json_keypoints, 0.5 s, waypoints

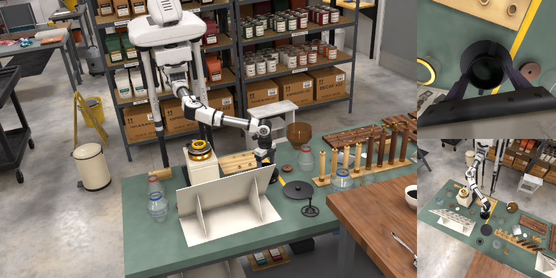R 787 309 66, -2 -1 -100, -50 87 0, 83. Base. Camera 2274 -204 1117, -87 14 -48, 22 97 -12
{"arm": {"points": [789.3, 310.1, 186.0, 813.2, 264.2, 66.0, 761.8, 353.8, 66.0]}, "base": [0.0, 0.0, 0.000]}

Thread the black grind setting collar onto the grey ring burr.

{"arm": {"points": [788.8, 307.4, 205.0, 809.9, 269.2, 85.0, 764.8, 344.0, 85.1]}, "base": [0.1, -0.1, 0.000]}
